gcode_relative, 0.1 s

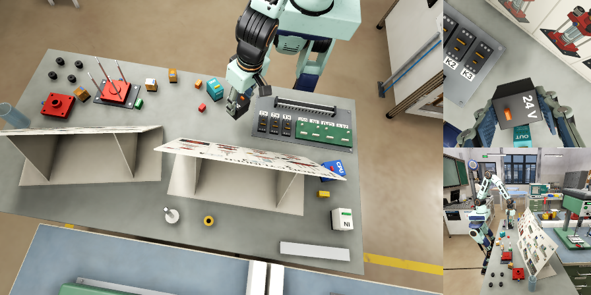R 413 -175 119, 0 -1 -100, 80 -61 1, 55. Base. Camera 848 -194 778, -39 -1 -92, -16 98 5

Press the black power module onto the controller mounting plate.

G91 G1 X-0.3 Y23.9 Z1.2 A0.0 B0.1 C2.7 S45.8
